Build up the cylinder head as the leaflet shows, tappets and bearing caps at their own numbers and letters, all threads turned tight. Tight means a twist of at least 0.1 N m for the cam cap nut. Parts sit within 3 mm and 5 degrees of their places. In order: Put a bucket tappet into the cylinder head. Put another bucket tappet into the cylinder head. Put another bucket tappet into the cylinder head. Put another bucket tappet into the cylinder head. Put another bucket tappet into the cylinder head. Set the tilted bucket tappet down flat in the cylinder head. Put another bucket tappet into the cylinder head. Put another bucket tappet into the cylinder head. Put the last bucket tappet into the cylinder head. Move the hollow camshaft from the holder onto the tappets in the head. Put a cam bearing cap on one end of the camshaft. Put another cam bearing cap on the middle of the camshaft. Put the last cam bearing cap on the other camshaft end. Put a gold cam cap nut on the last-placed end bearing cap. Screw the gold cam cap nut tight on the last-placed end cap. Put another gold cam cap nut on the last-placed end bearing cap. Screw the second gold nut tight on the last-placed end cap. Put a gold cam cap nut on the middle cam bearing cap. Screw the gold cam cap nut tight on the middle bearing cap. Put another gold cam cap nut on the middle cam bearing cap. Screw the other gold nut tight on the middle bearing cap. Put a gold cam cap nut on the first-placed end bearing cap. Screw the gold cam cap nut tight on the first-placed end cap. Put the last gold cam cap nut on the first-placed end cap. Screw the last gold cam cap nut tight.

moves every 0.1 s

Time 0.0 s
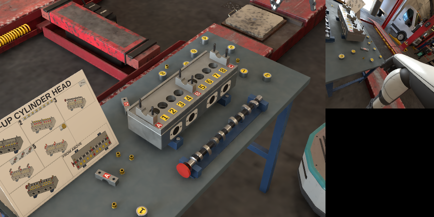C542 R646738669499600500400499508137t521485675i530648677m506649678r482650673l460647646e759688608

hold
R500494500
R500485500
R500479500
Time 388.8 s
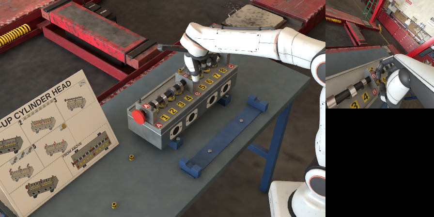C542 R532743557500600500520500598000t512553654i536574655m509563598r486559587l469557579e606654458

Rt507505499i497496498
Ri496496498
Rt508504498i496496497
Rt509504497i496496497
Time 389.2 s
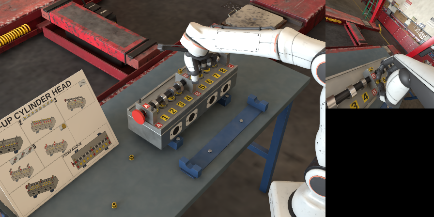C542 R532743557500600501520499598000t515552656i534575657m509563598r486559587l469557579e607653458

Rt509505496i495496496
Rt509506496i495496496
Rt508507497i495495497
Rt508507497i498495497
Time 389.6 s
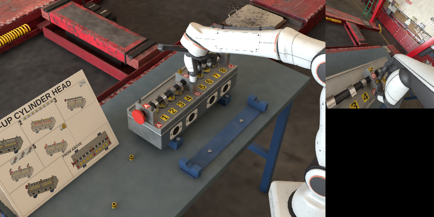C542 R532743557500600500520500598000t522549655i527578656m509563598r486559587l469557579e607654458

hold
Rt502498499i499503500
Rt501495500i499506500
Rt500495500
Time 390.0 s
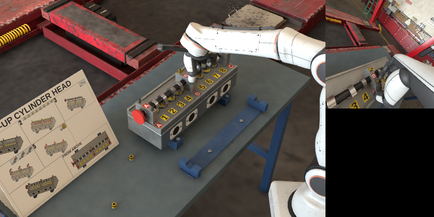C542 R532743557500600501520499598006t526546655i526583656m509563598r486559587l469557579e607654458

Rt494498500i504502500
Rt489502500i510498500
Rt487505500i512495500
Rt491506500i508494500
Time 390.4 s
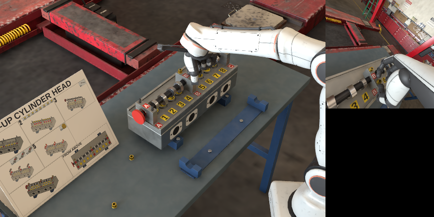C542 R532743557500600501520499598002t513548655i537580656m509563598r486559587l469557579e606654458

Rt498507499i502494499
Rt504508499i497493498
Rt506508498i494492497
Rt507506499
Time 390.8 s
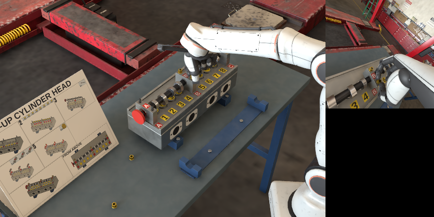C542 R532743556500600501520499598000t513553655i536574655m509563598r486559587l469557579e607653458

Rt507505498i497496498
R501501500t508505497i497496497
Rt508505497i496496497
Rt508505497i495497497
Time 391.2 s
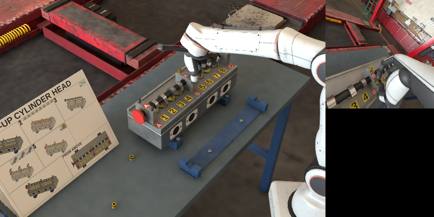C542 R532743557500600501520499598000t517550656i533576656m509563598r486559587l469557579e607653458

Rt509506497i495496497
Rt508506496i495495496
Rt508507497i497495497
hold
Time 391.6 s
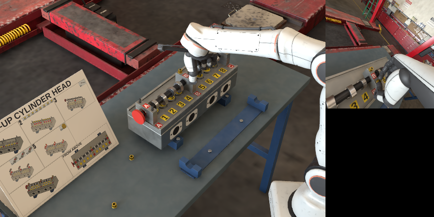C542 R532743557500600501520499598000t523549655i527578656m509563598r486559587l469557579e607654458

Rt502499499i499502500
Rt502496499i499505500
Rt501495500i499505500
Rt497497500i502503500
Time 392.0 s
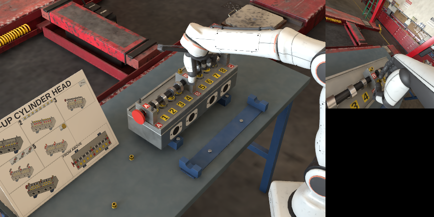C542 R532743557500600500520499598007t526545655i526583656m509563598r486559587l469557579e606654458

Rt491500500i508500500
Rt487504500i511496500
Rt488506500i510495500
Rt495507500i504494500
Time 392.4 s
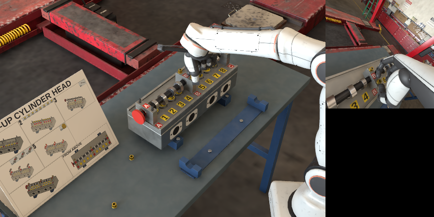C542 R532743557500600500520499598000t511549655i538579656m509563598r486559587l469557579e606654458

Rt502507499i499493498
Rt506508498i495492497
Rt507506499i495494498
hold
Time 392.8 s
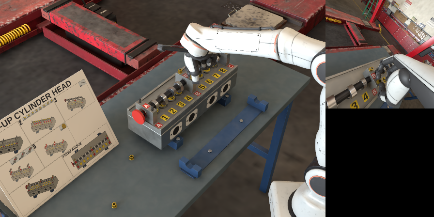C542 R532743557500600501520499598000t513553655i536574656m509563598r486559587l469557579e607654458

Rt507505498
Rt507505497i496496497
Rt508505497i495496497
Rt509505496i495496496
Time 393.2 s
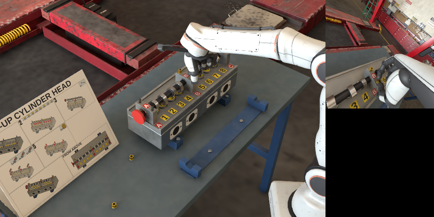C542 R532743557500600501520499598000t516551656i532577657m509563598r486559587l469557579e607654458

Rt509506496i496496496
Rt509506496i497495496
hold
Rt504500499i498501500
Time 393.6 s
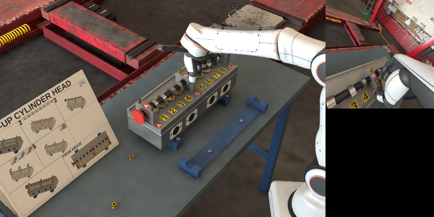C542 R532743557500600500520500598001t524549655i527578656m509563598r486559587l469557579e607654458

Rt502498500i499503501
Rt502495500i499505500
Rt499496500i501504500
Rt493498500i505502500
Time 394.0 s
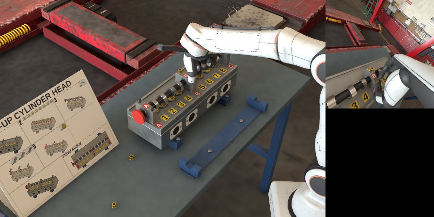C542 R532743557500600501520499598008t525544655i527584656m509563598r486559587l469557579e606654458

Rt488503500i510498500
Rt487506500i511495500
Rt492507500i507494500
Rt499507499i501493499
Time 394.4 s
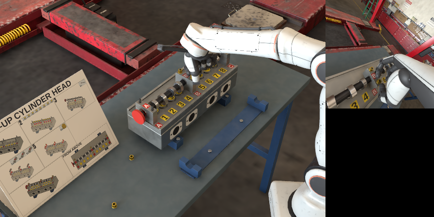C542 R532743557500600501520499598000t511551655i539578657m509563598r486559587l469557579e606654458

Rt505508498i496492497
Rt507508498i495492497
Rt507505499i496495498
hold
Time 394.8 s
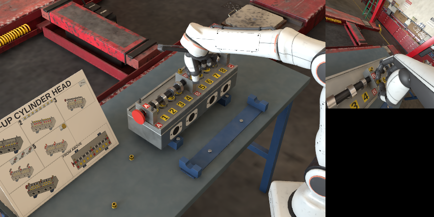C542 R532743557500600501520499598000t513553655i536574656m509563598r486559587l469557579e607653458

Rt508504498i496496497
Rt508504497i495497496
Rt509505496i495497496
Rt509505496i495496496
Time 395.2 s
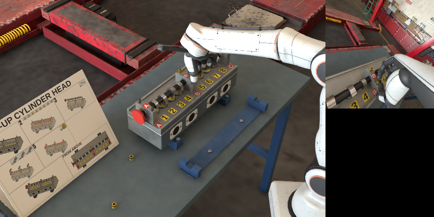C542 R532743557500600500520500598000t519550655i531578656m509563598r486559587l469557579e607654458

Rt509506497i496495497
hold
Rt506508497
Rt503499499i499502500
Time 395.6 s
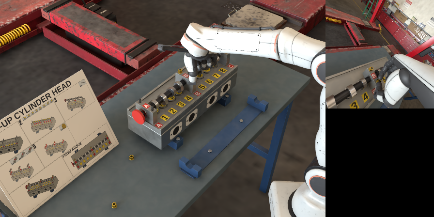C542 R532743557500600500520500598000t524549655i527578656m509563598r486559587l469557579e607654458

Rt502496499i498505500
Rt501495500i499505500
Rt496497500i503503500
Rt490501500i509499500
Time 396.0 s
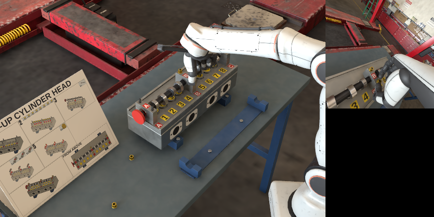C542 R532743557500600500520499598008t525544655i527583656m509563598r486559587l469557579e606654458

Rt487505500i512496500
Rt489506500i509495500
Rt496507499i503494499
Rt503508499i497493498
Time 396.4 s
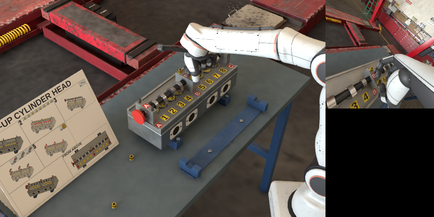C542 R532743557500600501520499598000t511552654i538577656m509563598r486559587l469557579e606654458

Rt506508498i494492497
Rt507506499
Rt507505499
Rt508505498i497496497
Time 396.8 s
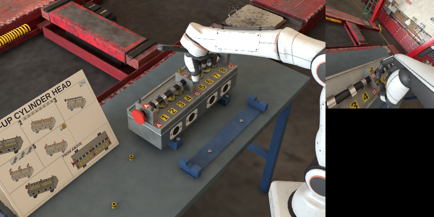C542 R532743557500600501520499598000t513553655i535575656m509563598r486559587l469557579e607653458

Rt509504497i496496497
Rt509504497i495496497
Rt509505497i495496497
Rt508506497i495495497
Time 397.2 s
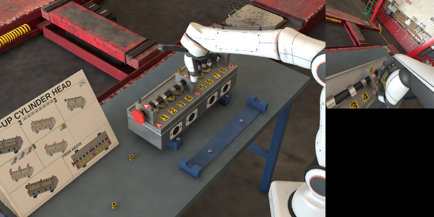C542 R532743557500600500520500598000t520550655i530578657m509563598r486559587l469557579e607653458

Rt508507497
Rt507507496
Rt504499499i499502500
Rt502496500i499504500
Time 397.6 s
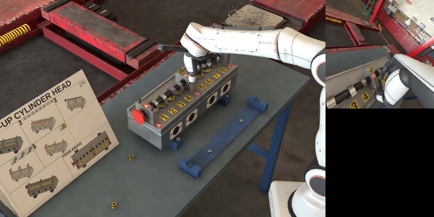C542 R532743557500600501520499598002t525548655i526580657m509563598r486559587l469557579e607653458

Rt501495500i499506500
Rt498497500i501504500
Rt492499500i506501500
Rt488503500i511497500
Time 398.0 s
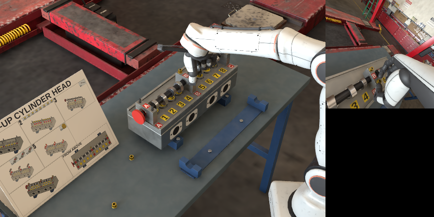C542 R532743557500600500520499598008t520545655i530584657m509563598r486559587l469557579e606654458

Rt488506500i511494500
Rt494507499i506494499
Rt500507499i499493498
Rt505508498i495492497
